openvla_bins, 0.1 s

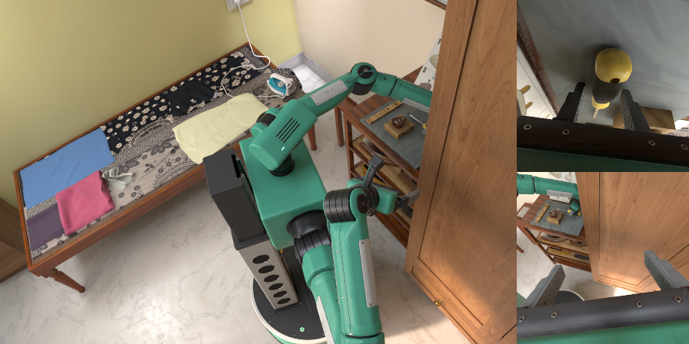R 324 37 952, 69 -16 70, 71 29 -64, 110. L 728 -184 1651, -4 17 98, -85 51 -12, 48. Base. Camera 1391, -23 -58 -78

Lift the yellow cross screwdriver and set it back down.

128 128 128 128 128 128 255 128 128 129 129 129 130 19 128 128 128
